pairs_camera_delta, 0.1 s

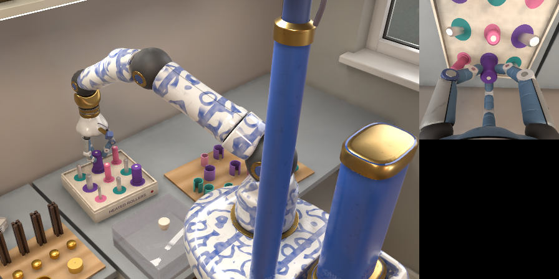R -350 46 1459, -1 82 57, -96 14 -22, 26, tips 0 -21 146, 18 10 146, -18 10 146. Base. Camera 1750, 2 -83 -56

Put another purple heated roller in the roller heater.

position x=+0 y=+8 z=+6 rotation rx=+0.1 ry=-0.1 rz=+0.1 grip=+2 thumb thumb_x=+0 thumb_y=-1 thumb_z=+0 index index_x=+1 index_y=+1 index_z=+0 middle middle_x=-1 middle_y=+1 middle_z=+0 | base forward=+0 left=+0 turn_left=+0.0
